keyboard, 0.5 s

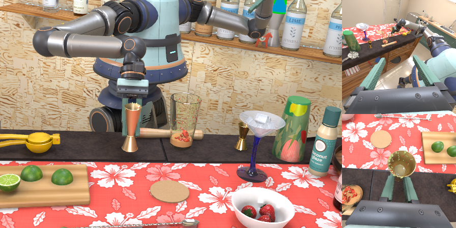R -56 499 1064, 6 82 -56, -99 0 -12, 21. L 268 223 1621, -57 45 -69, -82 -32 47, 80. Camera 576, 4 38 92, 100 -10 0

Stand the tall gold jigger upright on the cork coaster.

R> d61 r10 s75 k1 q6 x20
